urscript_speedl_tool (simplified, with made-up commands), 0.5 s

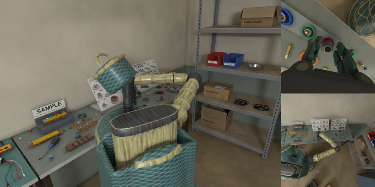R -108 673 1320, 0 100 0, -45 0 -89, 47. Base. Camera 735, -2 39 92, 100 6 0

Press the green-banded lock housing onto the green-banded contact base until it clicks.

speedl(in_tool([0.064, -0.166, -0.081, 0.00, -0.01, 0.05]), a=5)
rq_move(147)
set_base([0.000, 0.000, 0.000])
